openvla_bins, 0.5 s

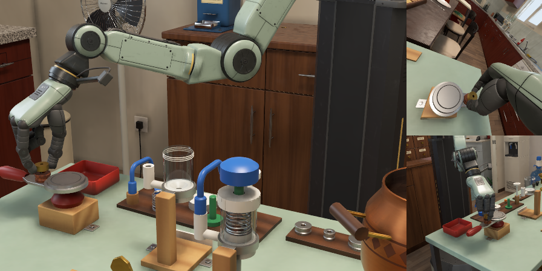R -323 55 1208, 0 95 32, -80 20 -57, 9, tips 19 37 149, 20 78 150, 8 53 77, -14 50 69. Camera 563, 0 -95 -33

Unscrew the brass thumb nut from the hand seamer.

128 128 128 128 128 128 38 126 109 133 126 144 131 128 128 132 128 127 131
